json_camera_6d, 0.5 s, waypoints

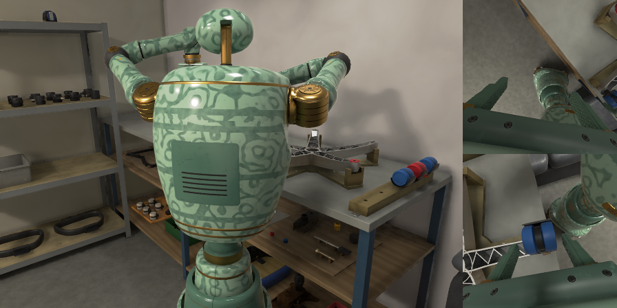R 145 -49 1300, 22 97 0, -81 18 -56, 76. L -150 -243 1395, 2 96 29, 96 7 -28, 110. Base. Camera 495, -2 -96 -29
{"right": {"position": [0.145, -0.049, 1.300], "rotation": [0.549, -0.127, -0.827, -0.806, 0.183, -0.563], "gripper": 0.076}, "left": {"position": [-0.150, -0.243, 1.395], "rotation": [0.283, -0.283, 0.916, 0.959, 0.068, -0.275], "gripper": 0.110}, "base": [0.000, 0.000, 0.000]}

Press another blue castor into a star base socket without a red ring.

{"right": {"position": [0.208, -0.096, 1.288], "rotation": [0.546, -0.129, -0.828, -0.806, 0.188, -0.561], "gripper": 0.076}, "left": {"position": [-0.151, -0.243, 1.396], "rotation": [0.283, -0.284, 0.916, 0.959, 0.068, -0.275], "gripper": 0.110}, "base": [0.000, 0.000, 0.000]}
